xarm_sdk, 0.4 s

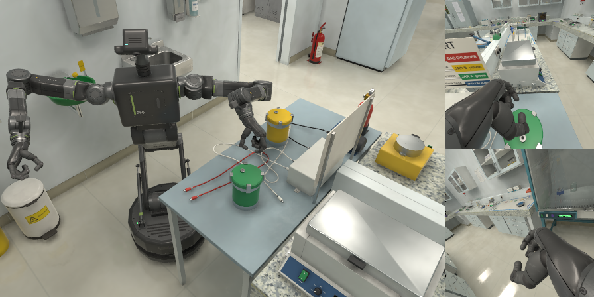R 478 -400 305, 51 65 -56, 79 -62 0, 14, tips 17 26 106, 17 68 108, 6 43 74, -10 40 66, -21 39 59. L 471 402 300, 43 -30 -85, -58 -82 0, 15, tips 17 -26 107, 17 -68 107, 6 -43 74, -10 -40 66, -21 -39 59. Base. Camera 1398 141 1126, -76 12 -64, 16 99 0
right.set_servo_cartesian([478.4, -400.4, 305.3, -179.7, -55.9, 51.7])
right.set_gripper_position(128)
right.move_thumb(17.0, 26.1, 106.3)
right.move_index(17.4, 67.8, 108.0)
right.move_middle(6.2, 43.3, 74.0)
right.move_ring(-10.0, 40.2, 65.6)
right.move_little(-21.0, 38.8, 59.3)
left.set_servo_cartesian([471.1, 401.8, 300.3, -179.7, -31.6, -35.4])
left.set_gripper_position(133)
left.move_thumb(17.1, -25.7, 106.5)
left.move_index(17.1, -68.1, 107.4)
left.move_middle(6.4, -43.5, 73.8)
left.move_ring(-9.9, -40.3, 66.1)
left.move_little(-21.4, -38.7, 59.5)
base.move(0.0, 0.0, 0.0)

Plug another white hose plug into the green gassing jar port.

right.set_servo_cartesian([479.3, -401.1, 304.9, -179.8, -55.9, 51.8])
right.set_gripper_position(131)
right.move_index(17.3, 67.7, 108.0)
right.move_middle(6.2, 43.6, 73.8)
right.move_ring(-10.1, 40.3, 65.7)
right.move_little(-20.7, 38.6, 59.2)
left.set_servo_cartesian([472.1, 401.5, 300.1, -179.7, -31.6, -35.4])
left.move_thumb(16.4, -25.0, 106.8)
left.move_index(17.2, -68.3, 107.5)
left.move_middle(6.4, -43.6, 73.7)
left.move_ring(-10.0, -40.5, 65.6)
left.move_little(-21.3, -39.3, 59.3)
base.move(-8.4, 30.0, 4.5)
